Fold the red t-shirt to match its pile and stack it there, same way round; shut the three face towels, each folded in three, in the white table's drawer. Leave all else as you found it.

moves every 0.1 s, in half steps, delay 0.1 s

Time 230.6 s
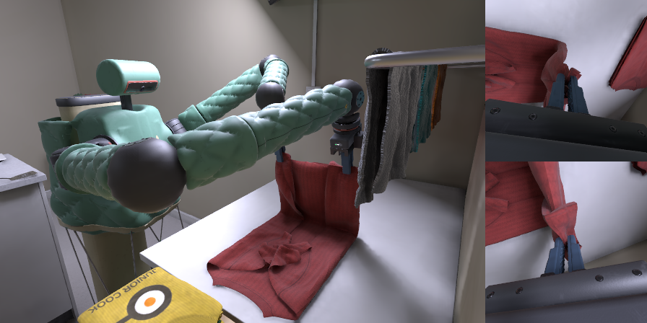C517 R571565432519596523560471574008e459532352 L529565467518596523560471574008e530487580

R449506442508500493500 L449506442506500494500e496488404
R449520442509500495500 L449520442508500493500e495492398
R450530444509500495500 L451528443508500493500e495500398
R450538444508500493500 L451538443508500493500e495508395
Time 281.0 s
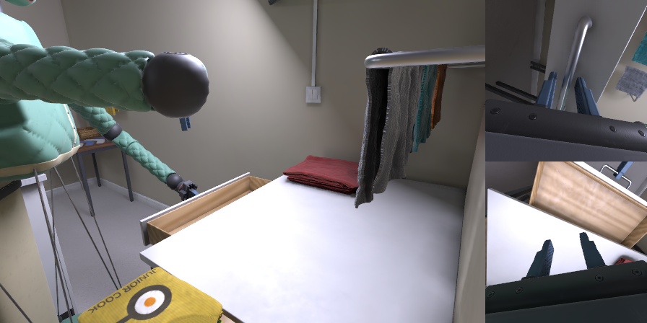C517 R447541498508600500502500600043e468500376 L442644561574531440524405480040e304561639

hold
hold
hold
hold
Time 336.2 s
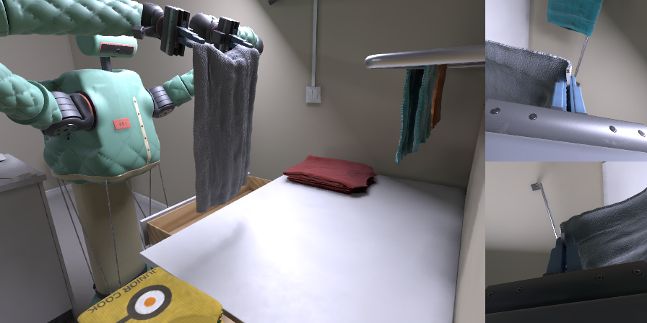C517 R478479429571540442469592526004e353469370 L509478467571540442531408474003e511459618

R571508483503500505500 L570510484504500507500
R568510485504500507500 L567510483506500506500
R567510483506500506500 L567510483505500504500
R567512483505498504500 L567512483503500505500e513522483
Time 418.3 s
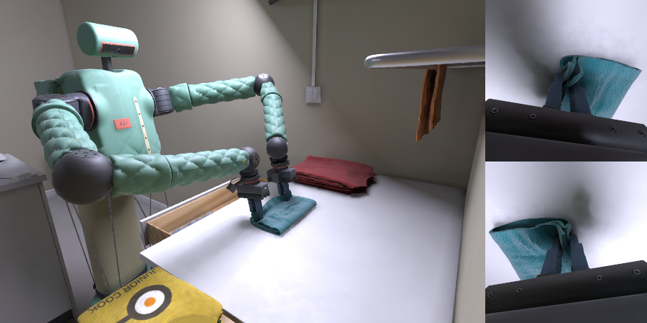C517 R509619468513598489424517562015e413545387 L538619504514598489576482437013e524506622

R496506498500500500493 L500506500500500500500
R496506498500500500493
hold
L498506501500500500495
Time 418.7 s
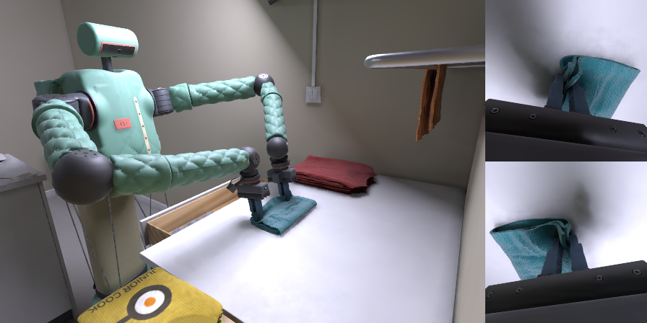C517 R509619468514598489424518562014e412544386 L539619504513598488576482437010e524506622

L499506503500500500495
L499506503500500500495
hold
hold
hold
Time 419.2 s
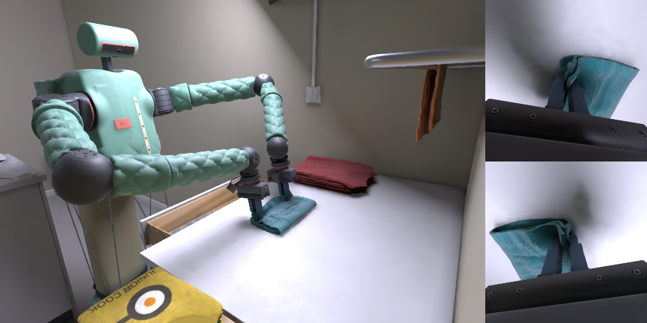C517 R509619468514598489424518562014e412544386 L539619504513598488576482437009e524506623

R496492498 L498492504503498501500
R496476500499500503500 L496476505
R493456504502500503494 L495456508504500502500
R490438511502500503494 L494438513504500502500e495474508
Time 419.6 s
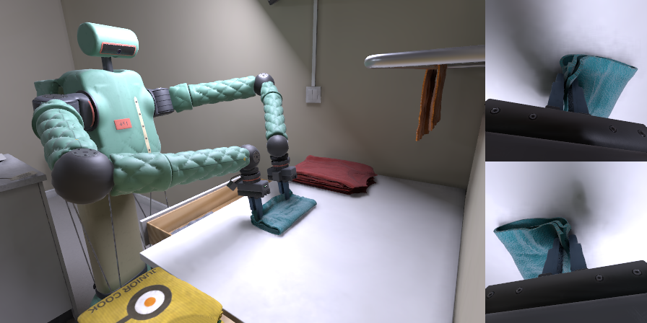C517 R509617468513599489424517562012e412544386 L539617504513599489576483437009e524505623

R489428513502500503494 L490426515504500502500e494468513
R488432519502500503500 L488430519504500502500e494474513
R488434523502500503500 L489432525e493478519
R489434528502500503500 L488434531504500502500e490478527
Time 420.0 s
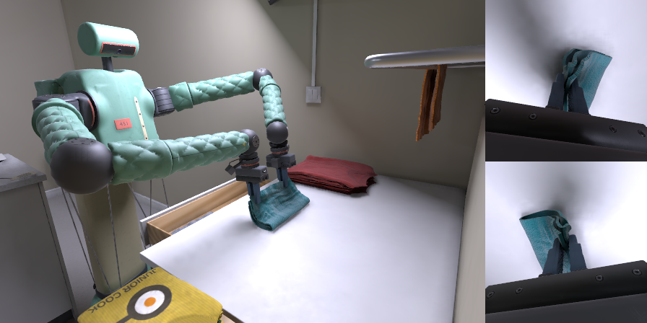C517 R507603471511599491423514563011e413538386 L537603508510599491576486437009e522499628

R486434534502500503500 L487432536e488478531
R484440540502500503500 L485438542504500502500e487482536
R483442545 L484442547504498502500e486486539
R481452546502500503500 L485448549504500502500e485488542
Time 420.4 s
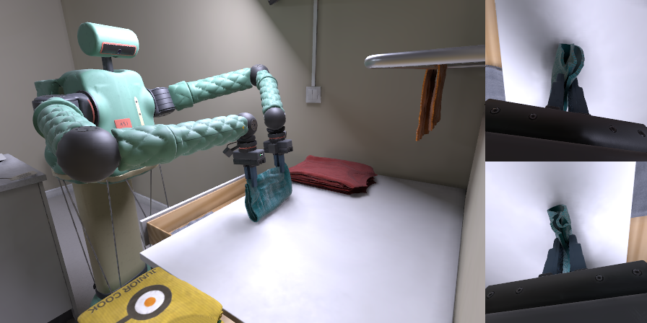C517 R505590479508599493423511563011e417532388 L534590516509599493577489437008e518493637

R482464548504500502500 L483462550502500503500e486496539
R483474553504500502500 L484472552504500502500
R483480557 L486480558504500502500
R483484561502500503500 L484484563
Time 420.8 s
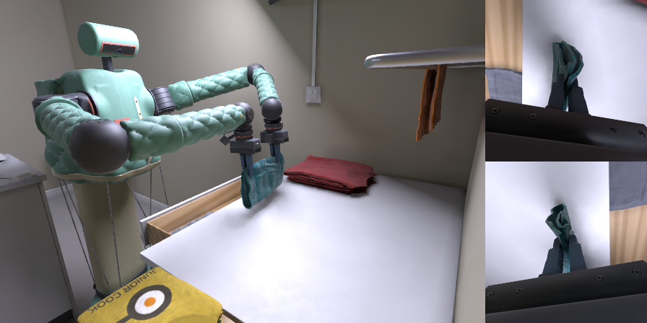C517 R501584490507600495423509563011e421529391 L531583526507600494577491437008e514491648

R485486568 L484488570
R483488569 L484488570503500501500e476512557
R481490570501500502500 L484488570504500502500e474508553
R482494567502500503500e537506538 L484492566
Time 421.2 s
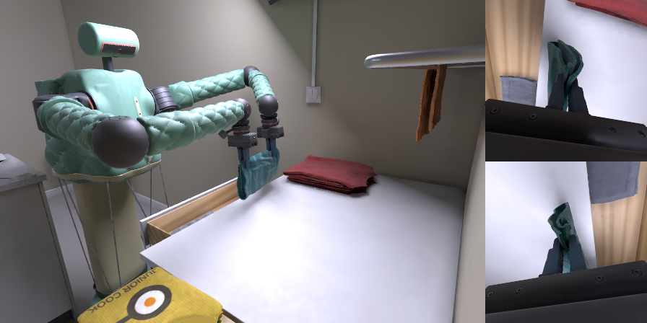C517 R498581504506600495423507563011e429529398 L528581541505600495577493436008e508493663

R483498561e534508538 L484496563504498502500
R482502560504500502500e532510537 L483502561504500502500e475528548
R480520559505500504500 L480520559505500504500e478554548
R478536556503500505500 L480534559505500504500e479558543
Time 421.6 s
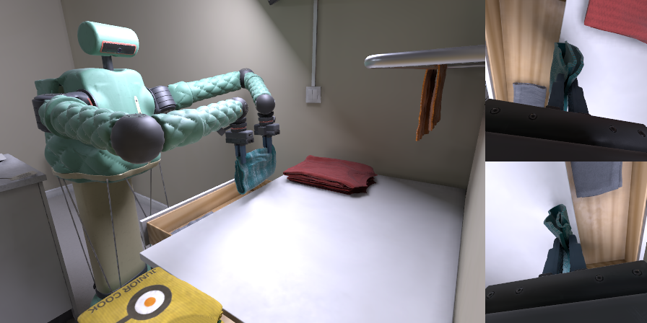C517 R494583519503600498423504563011e437530408 L524583555503600497577496436008e499500678

R481546549503500505500 L483544550505500504500
R483554538505500504500 L484554540505500504500
R487558524 L488558526
R490560511 L492558514
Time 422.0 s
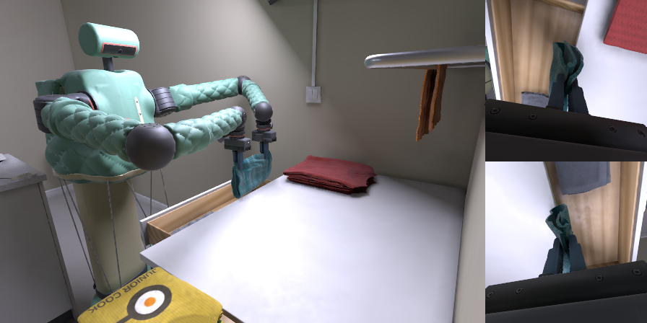C517 R492592527501600499423501563011e440536412 L522592564500600499577499436008e496505683

R493564504 L494560506
R497564502 L498562504e513536487
R497556502 L499554503
R496542500 L498540501
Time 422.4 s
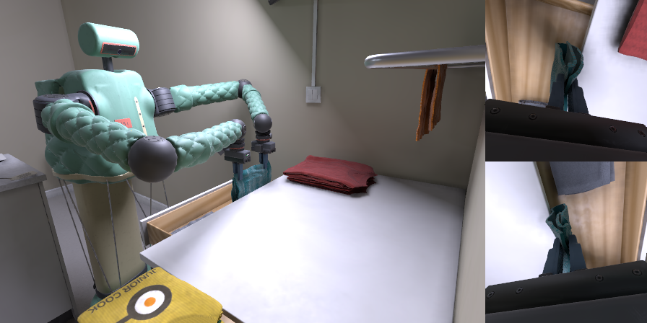C517 R491605529500600500423500563011e440544414 L521605565500600499577500436008e497511684

R496522498 L497520499
hold
hold
hold
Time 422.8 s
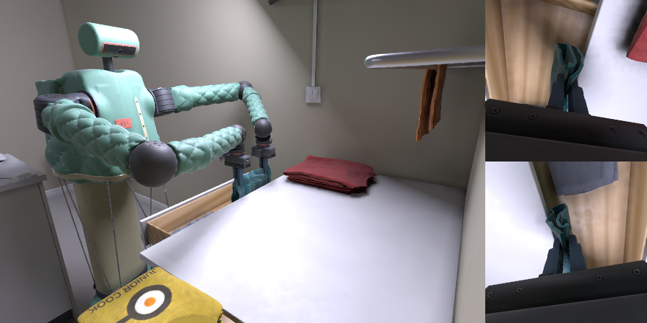C517 R491609529501600500423501563011e439547414 L521610565500600499577500436008e498514683

hold
hold
hold
hold
